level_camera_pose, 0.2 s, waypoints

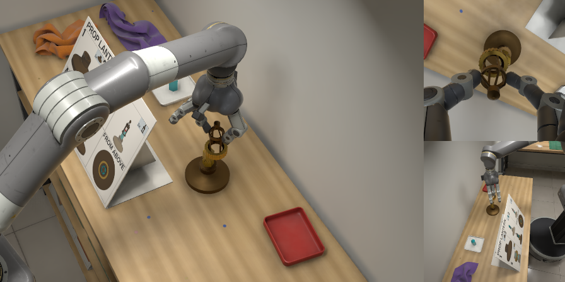R 60 1198 1032, 0 100 0, -82 0 57, 33, tips 0 -30 175, 30 105 171, 0 26 178, -30 104 172. Camera 1414, 3 77 64, 100 -4 0
R515799508500600500418500557033t500500500i500500500m500500500r500500500

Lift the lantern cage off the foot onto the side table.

R519803496500600500416500554018t500512497i500495503m500481493r500498501
